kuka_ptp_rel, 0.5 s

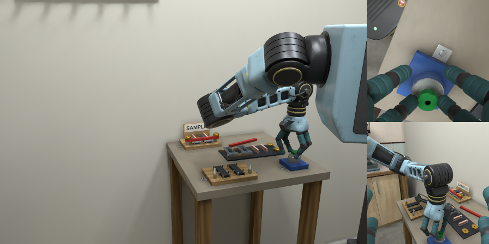R joints -8 52 2 137 125 -55 31, 337 -80 317, 7 100 -7, 100 -7 0, 112, tips 19 -66 131, 19 66 131, -19 66 131, -19 -66 131. L joints 41 41 -61 118 -124 100 115, 379 134 61, -1 0 -100, 64 77 0, 33, tips 19 24 131, 19 -24 131, -19 -18 131, -19 18 131. Torso joints 775. Base. Camera -623 359 468, 94 15 -29, 15 -99 -2

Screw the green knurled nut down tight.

R: PTP_REL {A1 -0.07, A2 0.01, A3 0.06, A4 0.08, A5 -0.01, A6 0.02, A7 0.01}
L: PTP_REL {A1 8.15, A2 1.22, A3 -7.21, A4 -3.85, A5 4.78, A6 -4.93, A7 -60.01}
L: GRIP(32.9)
